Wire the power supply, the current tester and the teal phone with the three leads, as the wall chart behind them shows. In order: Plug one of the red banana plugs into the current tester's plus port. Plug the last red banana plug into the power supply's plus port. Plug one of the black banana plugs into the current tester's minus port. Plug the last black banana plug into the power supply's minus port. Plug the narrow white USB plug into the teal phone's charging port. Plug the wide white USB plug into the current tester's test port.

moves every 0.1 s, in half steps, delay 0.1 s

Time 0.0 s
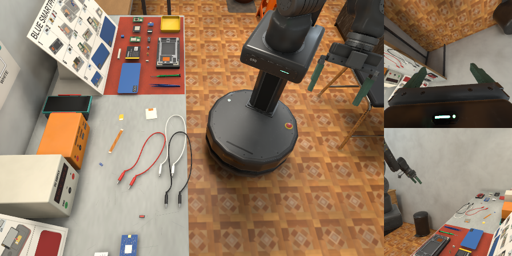C557 R599631362476583449593504463110e601509444

hold
B504500500
B516500500
R498500498 B531500500
B544500499
B553500499
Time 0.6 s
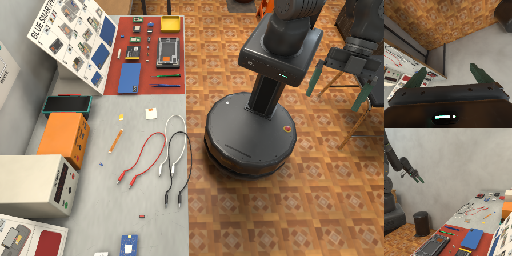C557 R594631352476583449593504463110e595509433

B558500500
B558500500
B553500499
B543500499
B530500500
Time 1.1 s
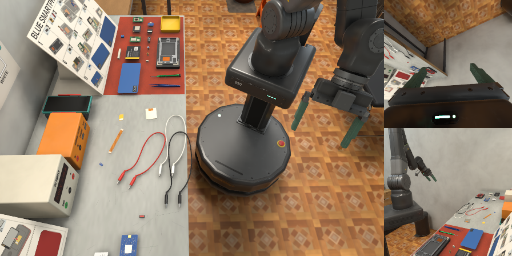C557 R579631326476583450593504463110e581509409

B515500500
hold
hold
hold
hold
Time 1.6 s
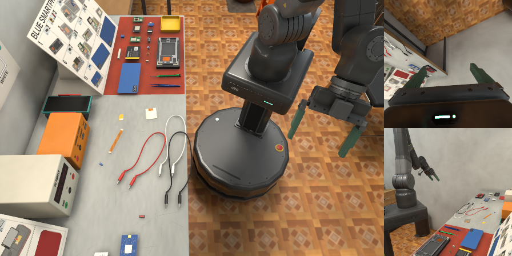C557 R577631324476583449593504463110e579509405

hold
hold
R498500502500504498500
R498500502500508494500
R496500502499514488500
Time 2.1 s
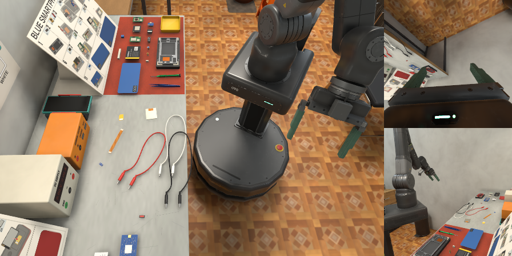C557 R577631324476583450592502460110e579509405

R496502502499518484500
R494502502501524482500
R494502502500528478500
R494502504500528478500
R494502504498528478500
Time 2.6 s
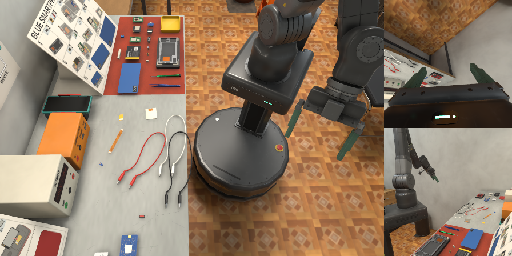C557 R576632324482587455578485439110e579509406

R494502502498530478500
R494502502500530478500
R494502502500528478500
R494502504498528478500
R496502504498530478500
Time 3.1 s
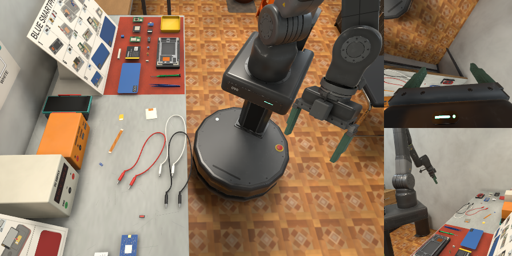C557 R575632325488590458556471422110e578509407

R496502502498530478460
R494502502500530478460
R494502502500530478460
R496502502498528478460
R496502502498528478460
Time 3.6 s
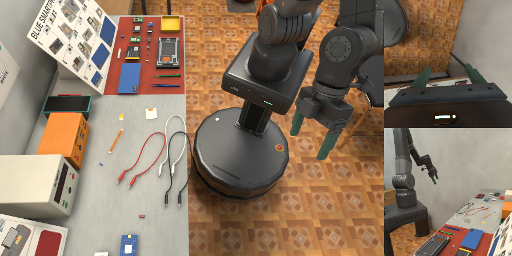C557 R574633325495591459525462411069e577509408

R494502502498530478460
R494502502498530478477
R492502503496528478500
R490500501494528478500
R484502501492530479500
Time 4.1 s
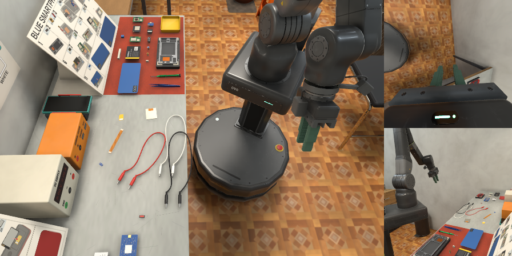C557 R572634326503590457492457410025e576509408

R480504502490528479500
R470506500485526483500
R456508500477524490500
R444510501473522494500
R438510501470520498500
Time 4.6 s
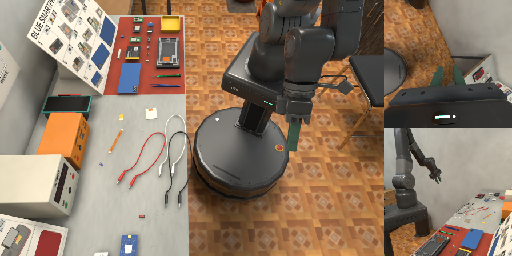C557 R562636326503581441465446423025e574509406

R430510504472520498500
R426512504478520500500
R438512505486518497500
R452510504492514497500
R472506502498508498500
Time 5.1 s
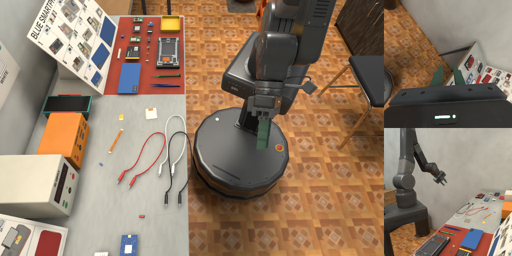C557 R546638326494570428453435441025e570512394

R490502501500504500500
hold
R500498502
R496500502
R482504503500506498500
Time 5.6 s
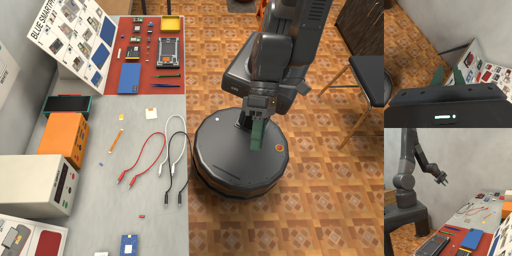C557 R545639326493570428452435441025e569512394

R464508503500512494500
R442514505499518490500
R424518508501524486500
R408520509499528484500
R399522510496530480500
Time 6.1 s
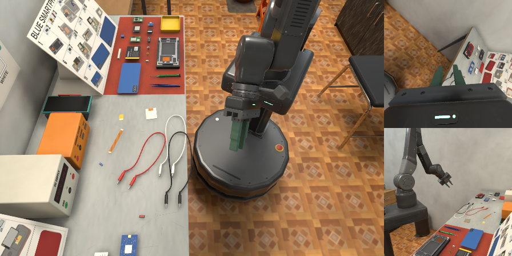C557 R525643328487570430433442454025e559515387

R397524510496530478500
R399522512494530478500
R401518512492530477500
R403516512492530477500
R407512512490528477500
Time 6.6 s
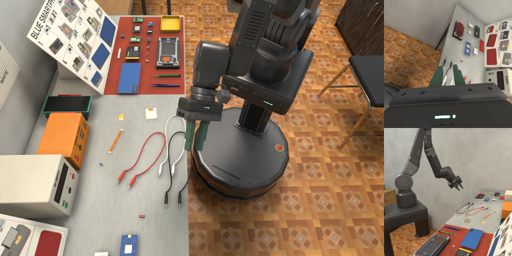C557 R501649330484570430414456476025e538522383

R413508511490528477500
R417502513490530477500
R421498512490530479500
R427494512492530479500
R433490512492530479500
